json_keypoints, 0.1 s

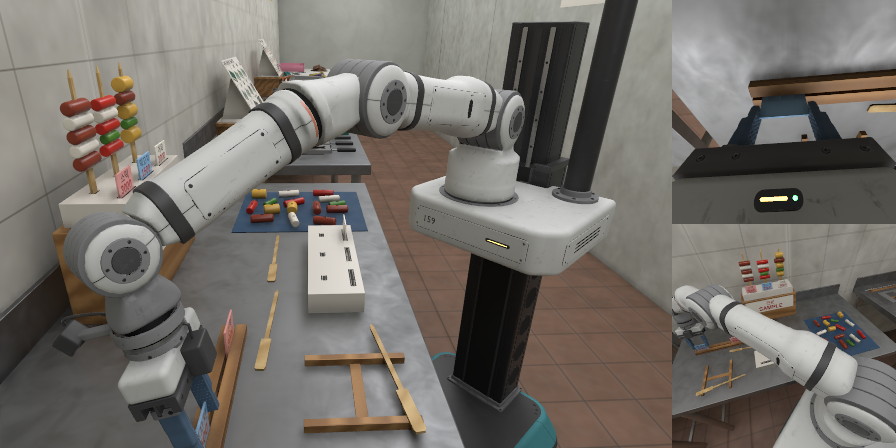R 767 88 48, -19 17 -97, -64 -77 -1, 60. Base. Camera 908 454 451, -63 -67 -39, -73 68 1
{"arm": {"points": [789.9, 67.1, 163.8, 792.4, 118.3, 48.2, 741.7, 56.8, 47.4]}, "base": [0.0, 0.0, 0.000]}

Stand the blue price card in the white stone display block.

{"arm": {"points": [790.1, 67.1, 163.5, 789.9, 115.1, 47.8, 744.6, 60.1, 47.0]}, "base": [-0.1, 0.0, 0.000]}
